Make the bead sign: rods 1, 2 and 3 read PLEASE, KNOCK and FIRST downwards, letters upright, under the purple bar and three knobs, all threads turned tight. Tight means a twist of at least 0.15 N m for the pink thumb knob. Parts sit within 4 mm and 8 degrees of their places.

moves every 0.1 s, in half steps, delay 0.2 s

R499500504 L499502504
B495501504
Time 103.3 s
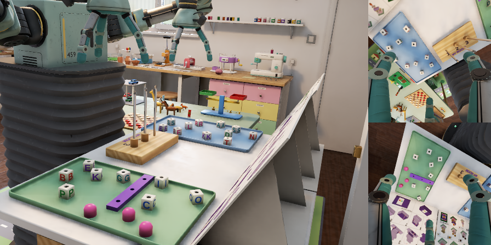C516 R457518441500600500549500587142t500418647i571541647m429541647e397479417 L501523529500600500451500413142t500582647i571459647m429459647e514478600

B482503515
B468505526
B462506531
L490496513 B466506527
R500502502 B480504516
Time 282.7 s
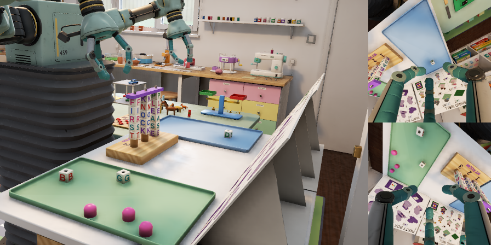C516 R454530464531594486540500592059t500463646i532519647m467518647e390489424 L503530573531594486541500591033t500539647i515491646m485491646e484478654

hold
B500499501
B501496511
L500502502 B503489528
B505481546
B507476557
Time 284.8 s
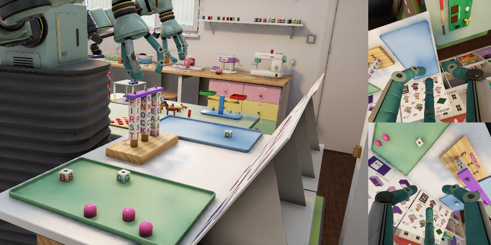C516 R475530470534594494518500598058t500463646i532519647m467518647e422489416 L496530588534594494518500598033t500539647i515491646m485491646e459478662

R501560421501510506500t500505500i495497500m505497500 L500566427499526494500t500487499i501500500
R502574403503520510500i496497499m503498499 L501572421497542492500t500499499i499501499m502502499
R501582395504528515500t500506498i493495497m507496497 L499572423495554489500t500497498i494504497m506504497
R499584391506534517500t500501500i497498499m503499499 L496568429494560487500t500496500i501500500m500500501
R500586389505538519500t500504499i494497498m505497498 L492568430492562487500t500497501i502499501
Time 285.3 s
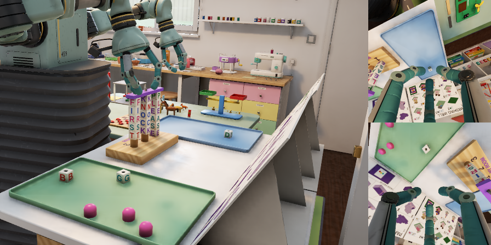C516 R475540456530595493524500597040t500472646i525514647m476514646e415496411 L497540576535593489532500595025t500525646i516491646m485491646e466481655

R500586387507538519500t500500501i500500501m500500501 L486568431490562486500t500498501
R502586387508538517500t500499501i502501502m498501502 L481568433490562488500t500501500i500500501m499500500
R502586387510538518500i503502502 L475566436489562490500t500497498i495503498m505503497
R502586387510538518500m498501501 L469564437487564490500t500497500i501500500m499500500
R500586387510538516500 L464564440487564490500t500498500i498501499m502501499
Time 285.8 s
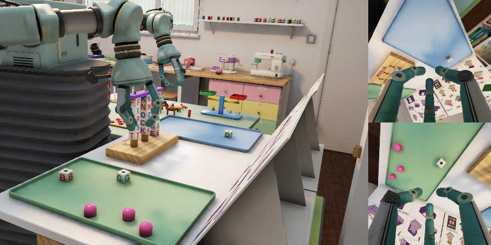C516 R475557434515599492547500588035t500474647i522513646m478513646e406505407 L495553561534589469568500573023t500522646i516491646m484491647e472496652

R500586387510538516500 L458564441487564492500t500496499i495503498m505503498
R500584389510536514500 L454564443487562492500t500500501i502499501m498499501
R501580395508530511500 L449562444487562494500t500500501
R500564415507522507500 L449562446484562496500m495497502
R499548439 L447562446484562498500
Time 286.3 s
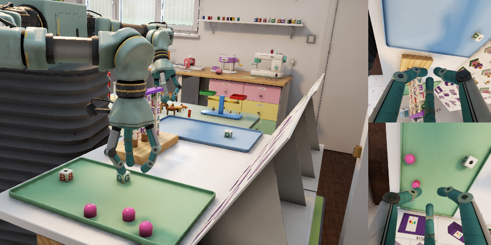C516 R476574411502600498568500573037t500473647i523513647m477513647e405511407 L487565548521584450592500538016t500518646i513493645m487493645e474511650

R497526465 L447566444486552498500
R498512486 L450570442490540499500
L463568450494524499500
L477558462
L489544478
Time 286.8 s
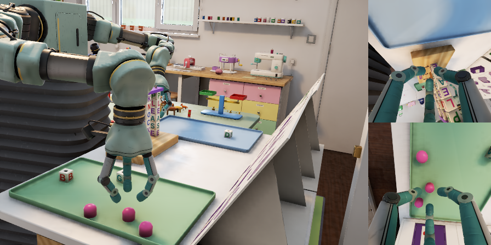C516 R476582401500600500573500568037t500473647i523513647m477513647e406515407 L477578536502579439600500503021t500519647i516491646m484491647e475524645

L495532491
hold
hold
hold
hold
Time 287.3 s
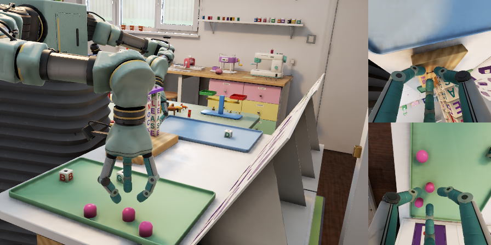C516 R476582401500600500573500568037t500473647i523513647m477513647e406515407 L475585532500579438600500500022t500519647i516491646m484491647e476531640

hold
Li501499500
hold
R497498504
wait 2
R497512504 Li501499501
R499528504
R499546504
R499554504
R497550504498498500500
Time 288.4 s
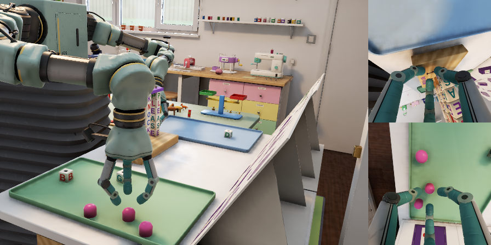C516 R476584401500600500573500568037t500473647i523513647m477513647e406516407 L475585532500579438600500500022t500519647i516491646m484491647e476531640

R497538504
R497524504
R497512504500500500500
hold
hold
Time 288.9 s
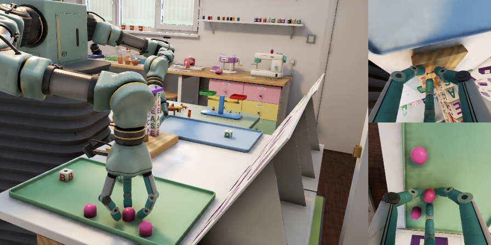C516 R476592401500600500573500569037t500473647i523513647m477513647e407520408 L475585532500579438600500500022t500519647i516490647m484491647e476531640

hold
Rt500505500i496497500m504498500
Ri495497500m505497500 Li502500501
Rt500506500i495497500
Rt500505500i495497500m505497500
Rt500503499i496498498m504498498
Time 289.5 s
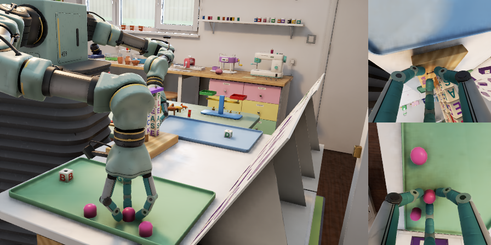C516 R476592401500600500573500568029t500478647i519511647m480511647e407520408 L475585532500579438600500500022t500519647i516491647m484491647e476531640

Rt500507497i490495495m510494495
Rt500511495i485492492m515491492
Rt500513494i484491491m516491491
Rm516491491
Rt500513494i484491491m517491491
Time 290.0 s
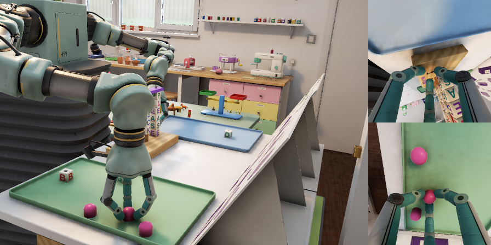C516 R476592401500600500573500568021t500481646i516509646m483509646e407520408 L475585532500579438600500500022t500519647i516491647m484491647e476531640

Li502499500
Ri483490491
Rm518490490
Rt500514493i483490490
hold
R497496504
R497482504
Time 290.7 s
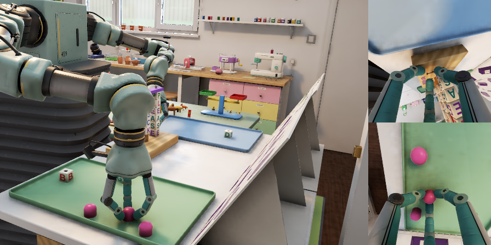C516 R476592401500600500573500568021t500482646i516509646m483509646e407520408 L475585532500579438600500500022t500519647i516490646m484491647e476531640

R499462508500498500500 Li502499501
R496434526500490500500
R493412548500474500500
R490410571500440500500
R489420587500404500500
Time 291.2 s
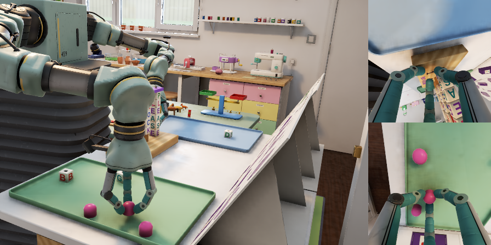C516 R476588402500600500572500569021t500482646i516509646m483509646e407518408 L475585532500579438600500500022t500519647i516490646m484491647e476531640

R487432593500378500500 Li502500501
R489440593500366502500
R489444591500362502500
R489446589500360502500
R487446589502360500500 Li502500501
